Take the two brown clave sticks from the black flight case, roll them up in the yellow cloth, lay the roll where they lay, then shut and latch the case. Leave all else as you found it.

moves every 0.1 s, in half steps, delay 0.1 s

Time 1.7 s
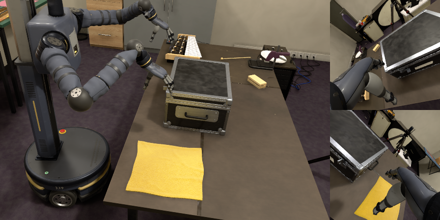C534 R506669549500600500600500504096t515488623i521606624m504606625r487607622l472604602e434653492 L509659668500600500400500496096t515512623i521394624m504394625r487393622l472396602e443647726

hold
R500494500 L500494500
R500480500e500482500 L500480500e500482500
R500464500e500464500 L500464500e500464500
R498454500e500456500 L498454500e500456500
R498450500e502456500 L498452500e502454498
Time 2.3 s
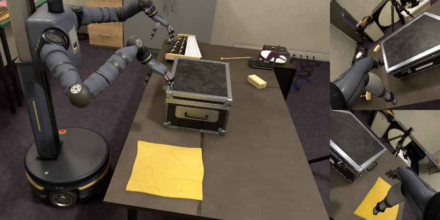C534 R506662549500600500600500504096t515488623i521606624m504606625r487607622l472604602e434647492 L509652668500600500400500496096t515512623i521394624m504394625r487393622l472396602e444641726

R500454500e502458500 L500454500e502458498
R500466500e500462500 L500466500e500464500
R500480500e496470499 L500480500e495472503
hold
R500500500
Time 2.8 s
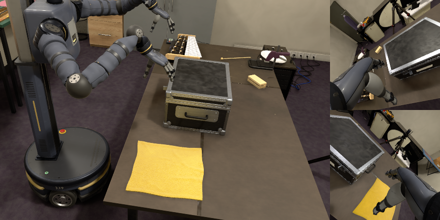C534 R506654549500600500600500504096t515488623i521606624m504606625r487607622l472604602e434638492 L509644668500600500400500496096t515512623i521394624m504394625r487393622l472396602e443632726

hold
hold
hold
B500500498
B500500493
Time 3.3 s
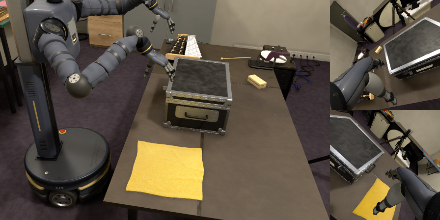C534 R506655549500600500600500504096t515488623i521606624m504606625r487607622l472604602e433639492 L509644667500600500400500496096t515512623i521394624m504394625r487393622l472396602e443632726

B500500485
B500500476
R498500498 B500500469
B500500462
R498500498 L500500498 B500500455
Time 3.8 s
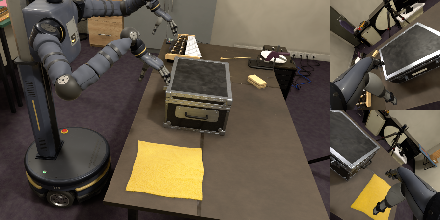C534 R499655536500600500600500494096t515488623i521606624m504606625r487607622l472604602e421639486 L514644654500600500400500506096t515512623i521394624m504394625r487393622l472396602e454632718

B500500448
B500500442
L498498498 B500500437
L498498498 B500500432
B500500428
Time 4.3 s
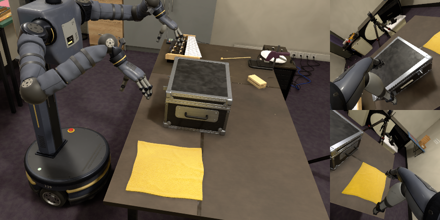C534 R478655508500600500596500472096t515488623i521606624m504606625r487607622l472604602e391638477 L519644619500600500404500528096t515512623i521394624m504394625r487393622l472396602e476632696

R498500498 B500500425
B500500422
R498498500 B500500419
B500500418
B500500418
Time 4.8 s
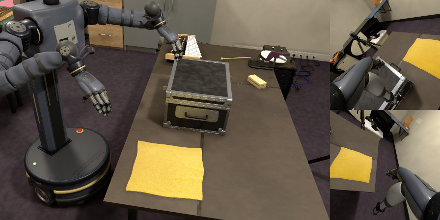C534 R442655480500600500583500444096t515488623i521606624m504606625r487607622l472604602e349638476 L514644574500600500417500556096t515512623i521394624m504394625r487393622l472396602e495632660

L500500500 B500500418
B500500418
B500500420
B500500423
B500500427
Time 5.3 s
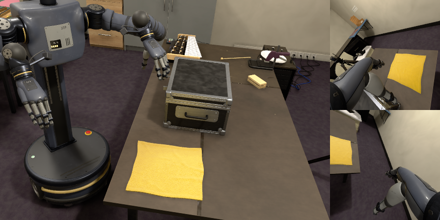C534 R397655464500600500562500422096t515488623i521606624m504606625r487607622l472604602e308638489 L495645531500600500438500578096t515512623i521394624m504394625r487393622l472396602e503632619

B500500431
B500500435
B500500440
R502500500 B500500446
B500500453
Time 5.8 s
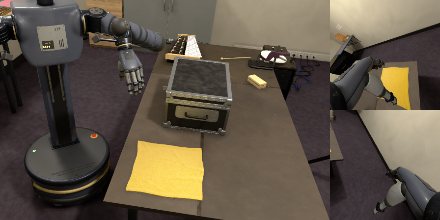C534 R361655461500600500542500409096t515488623i521606624m504606625r487607622l472604602e280638507 L471644503500600500458500591096t515512623i521394624m504394625r487393622l472396602e501632587

L502500502 B500500460
B500500467
B500500474
R502500500 L502498502 B500500482
B500500490
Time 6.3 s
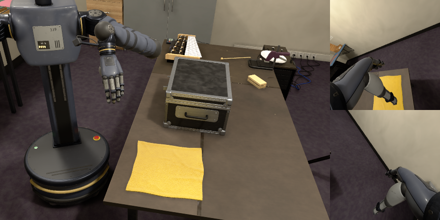C534 R343655463500600500531500405096t515488623i521606624m504606625r487607622l472604602e268639518 L458644492500600500469500595096t515512623i521394624m504394625r487393622l472396602e497632572

R504498501 L504500501 B501500496
B507500500
B515500501
L501502496 B525500500
B534500500
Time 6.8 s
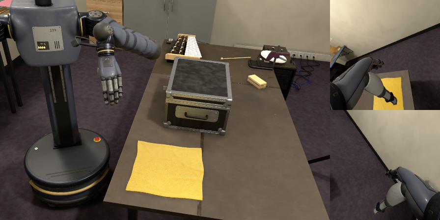C534 R344654458500600500530500405096t515488623i521606624m504606625r487607622l472604602e270639512 L459644486500600500470500595096t515512623i521394624m504394625r487393622l472396602e499632565

B541500500
B548500500
B555500500
R500502498 B560500500
B563500500
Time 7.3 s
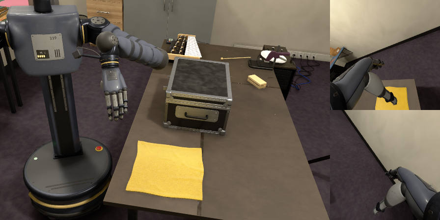C534 R352654431500600500530500405096t515488623i521606624m504606625r487607622l472604602e278639486 L467644460500600500470500595096t515512623i521394624m504394625r487393622l472396602e507632539

B566500499
B569500499
B569500499
B568500500
B566500500
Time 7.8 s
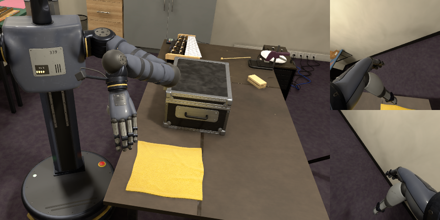C534 R363655395500600500530500405096t515488623i521606624m504606625r487607622l472604602e289639451 L478645424500600500470500595096t515512623i521394624m504394625r487393622l472396602e518632503

B562500499
B557500499
B552500500
B546500500
B538500500
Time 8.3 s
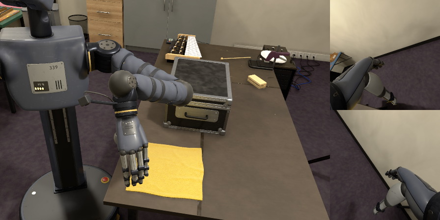C534 R372655366500600500530500405096t515488623i521606624m504606625r487607622l472604602e298639422 L487645394500600500470500595096t515512623i521394624m504394625r487393622l472396602e527632474

B530500500
B521500500
B512500500
B504500501
B500500506
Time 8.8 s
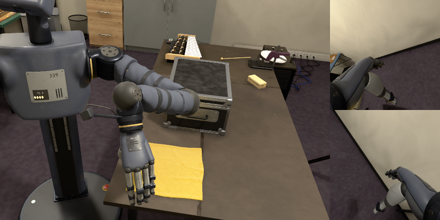C534 R375655356500600500530500405096t515488623i521606624m504606625r487607622l472604602e301639412 L490645385500600500470500595096t515512623i521394624m504394625r487393622l472396602e530632464

B499500514
B499500523
R504500499 L504502501 B500500532
B500500540
B500500547
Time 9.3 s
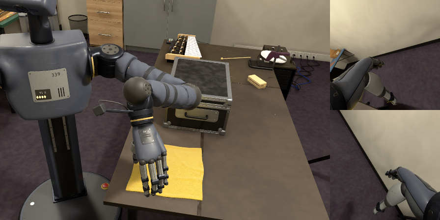C534 R390655355500600500539500408096t515488623i521606624m504606625r487607622l472604602e311639403 L502644395500600500461500592096t515512623i521394624m504394625r487393622l472396602e533632477

B500500553
R502500500 B500500559
L502500500 B500500564
B500500569
R502498502 L502500502 B500500574
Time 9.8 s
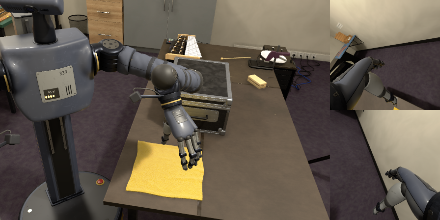C534 R426655356500600500559500419096t515488623i521606624m504606625r487607622l472604602e337639385 L525644421500600500441500581096t515512623i521394624m504394625r487393622l472396602e537632508

B500500577
B500500579
B500500581
B500500582
B500500582
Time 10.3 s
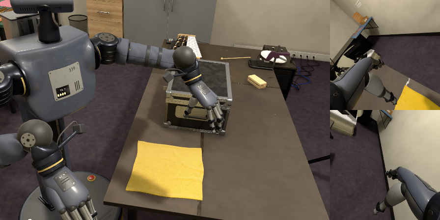C534 R470655371500600500581500441096t515488623i521606624m504606625r487607622l472604602e377639371 L546645462500600500419500559096t515512623i521394624m504394625r487393622l472396602e530632549

B500500581
B500500578
B500500575
B500500572
B500500568
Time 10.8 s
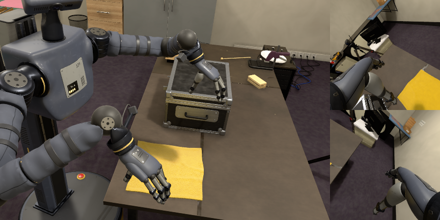C534 R507655397500600500594500467096t515488623i521606624m504606625r487607622l472604602e418639370 L552645506500600500406500533096t515512623i521394624m504394625r487393622l472396602e513632585

B500500562
B500500555
R498500498 B500500549
B500500542
B500500535
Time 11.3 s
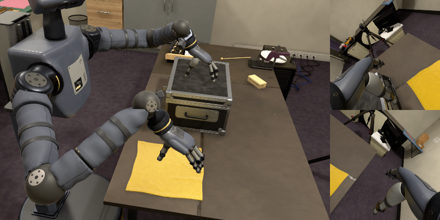C534 R527655421500600500599500487096t515488623i521606624m504606625r487607622l472604602e446639376 L549644537500600500401500513096t515512623i521394624m504394625r487393622l472396602e494632606

L500498498 B500500527
R498500498 B500500519
L501500496 B500500510
R498500498
R498500498
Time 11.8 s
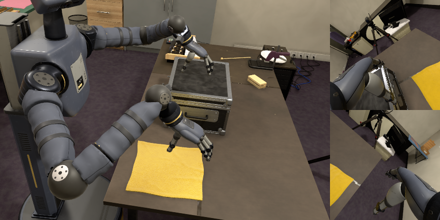C534 R532655429500600500600500493096t515488623i521606624m504606625r487607622l472604602e454639379 L547644546500600500400500507096t515512623i521394624m504394625r487393622l472396602e488632611

hold
hold
hold
L502506527500500490500
L501514555498500477500
L498522579497500469500
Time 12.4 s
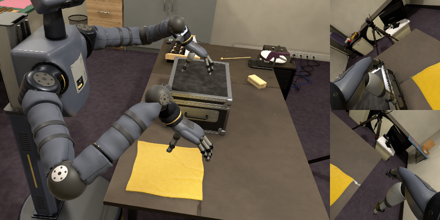C534 R532655428500600500600500493096t515488623i521606624m504606625r487607622l472604602e453639379 L548645549505600500400505507096t515512623i521394624m504394625r487393622l472396602e483634617

L492526590496500463500
L484528589496500461500
L475528583496500461500
L463530579496500461500
L456530574498500463500
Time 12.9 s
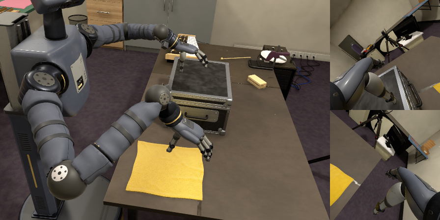C534 R532655428500600500600500493096t515488623i521606624m504606625r487607622l472604602e453639379 L545653573540592497409540506096t515512623i521394624m504394625r487393622l472396602e449633640

L452526559497502467500
L454524547499502471500
L455524541498500475500
L451526541498500475500e443446501
L445526540498500475500
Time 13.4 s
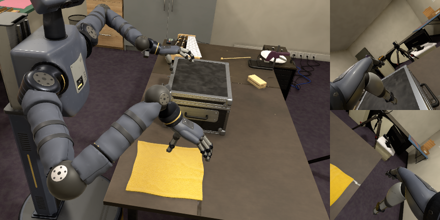C534 R532655428500600500600500493096t515488623i521606624m504606625r487607622l472604602e453639379 L534659586562578496422562506096t515512623i521394624m504394625r487393622l472396602e429616644

L443524538496500475500
L433532538496502473500
L421536540499502469500
L419534536499502471500
L431530527498502477500
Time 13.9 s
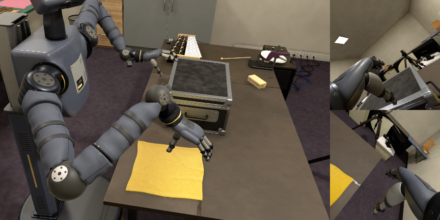C534 R532655428500600500600500493096t515488623i521606624m504606625r487607622l472604602e453639379 L514667598581558494443582505096t515512623i521394624m504394625r487393622l472396602e418607643

L457518515498500486500
L485508506499500494500
hold
hold
hold
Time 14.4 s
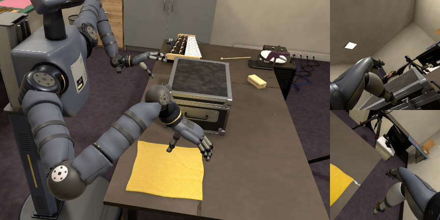C534 R532655428500600500600500493096t515488623i521606624m504606625r487607622l472604602e453639379 L506670601586550492450587504096t515512623i521394624m504394625r487393622l472396602e418607644

hold
hold
L500498500
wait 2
L514524504499498492500
L527552508499498484500
L537564508499498482500
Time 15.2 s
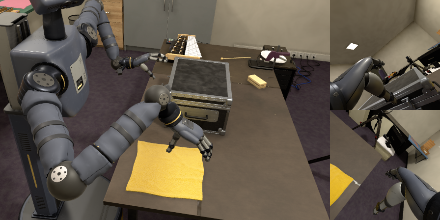C534 R532654428500600500600500493096t515488623i521606624m504606625r487607622l472604602e453639379 L508673601588546493454589504096t515512623i521394624m504394625r487393622l472396602e420610644

L539558506499498484500
L539534498
L534510491
L518502479
L501506466500500500500
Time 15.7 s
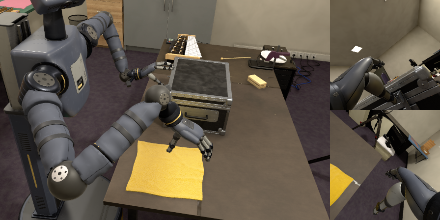C534 R532655428500600500600500493096t515488623i521606624m504606625r487607622l472604602e453639379 L519683600592538493462593503096t515512623i521394624m504394625r487393622l472396602e432628644

L496512461
L496516465
L496516473
L495516481t501500500
L493510491
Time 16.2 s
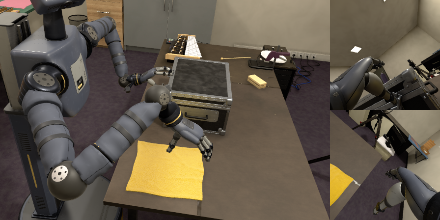C534 R532655428500600500600500493096t515488623i521606624m504606625r487607622l472604602e453639379 L518687592592538493462593503096t515512623i521394624m504394625r487393622l472396602e436634643

L488502498
L476496498
L469494491
L478492458
L493492428
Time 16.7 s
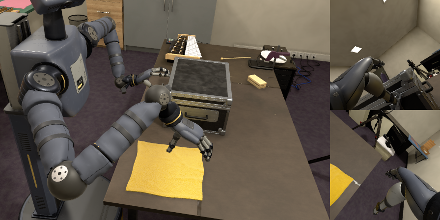C534 R532654428500600500600500493096t515488623i521606624m504606625r487607622l472604602e453639379 L512687590592538494462593503096t515512623i521394624m504394625r487393622l472396602e435633643

L512494435
L528496462
L531496483
L530498493
L523498496e513502496
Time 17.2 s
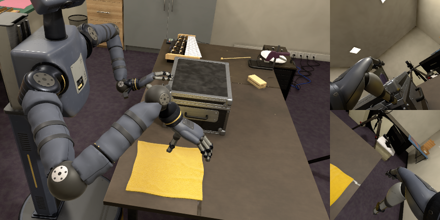C534 R532654428500600500600500493096t515488623i521606624m504606625r487607622l472604602e453639379 L518685578592538493462593503096t515512623i521394624m504394625r487393622l472396602e441641640

L516500499e513500496
L508500499
hold
hold
hold
L504500499
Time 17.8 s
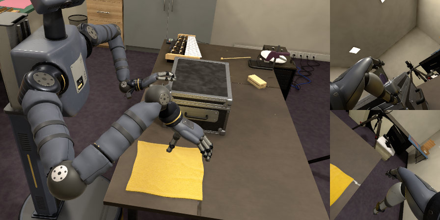C534 R532655428500600500600500493096t515488623i521606624m504606625r487607622l472604602e453639379 L521685577592538493462593503096t515513623i521394624m504394625r487393622l472396602e442641640

L508500499
L508498499t500499500
hold
Lt500497501
L500500500t500496501
Lt500495502
L502496500
